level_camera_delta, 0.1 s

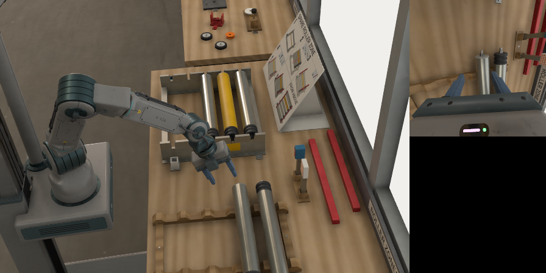R -27 1236 1222, 35 94 2, 94 -35 6, 63. Base. Camera 1367, -4 66 75, 100 7 0

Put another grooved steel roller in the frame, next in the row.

R511501441499500500500 B500500500
